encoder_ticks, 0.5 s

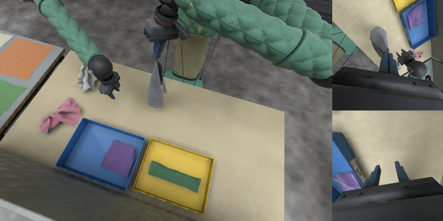R joints 92 57 -103 116 85 -80 -29, 688 -272 144, 1 -1 -100, -100 2 -1, 40. L joints 99 28 -79 122 91 -91 143, 597 -65 408, 22 -15 -96, 71 -66 26, 2. Torso joints 718. Base. Camera 988 84 847, -39 -9 -92, -31 95 4
3097,2692,877,3372,3017,1143,1718,40,3169,2364,1154,3441,3082,1010,3671,2,718,0,0,2048

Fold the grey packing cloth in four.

3097,2692,877,3372,3017,1143,1718,41,3121,2413,1118,3470,3042,1025,3833,0,718,0,0,2048
